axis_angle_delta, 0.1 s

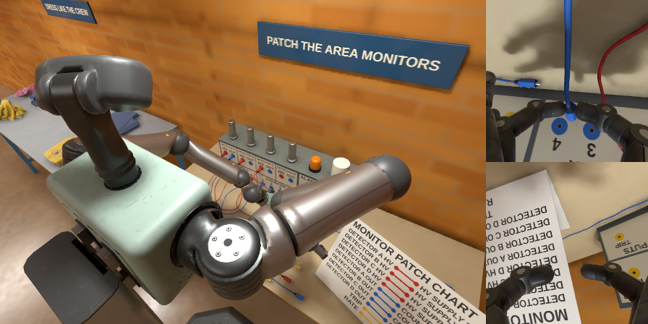R 439 -268 204, 53 -25 -81, 50 87 6, 26, tips 0 -23 129, 23 100 132, 0 21 130, -23 103 129. L 599 -9 57, 55 -18 -81, 17 98 -10, 8, tips 0 17 131, 23 -83 143, 0 -9 132, -23 -85 142. Base. Camera -75 -415 1071, 55 48 -68, 59 -80 -9

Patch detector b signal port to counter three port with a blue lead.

right position: 0.0 0.0 0.0; gripper: 2.6; thumb: 0.0 0.0 0.0; index: 0.0 0.3 -0.3; middle: 0.0 0.0 0.0; ring: 0.0 0.0 0.0
left position: -1.4 -0.1 4.2; rotation: 0.12 -0.88 -0.46 1.5; gripper: 0.0; thumb: 0.0 -1.5 -0.9; index: 0.0 0.1 0.1; middle: 0.0 2.1 -1.5; ring: 0.0 -0.3 -0.2
base: 0.0 0.0 0.0
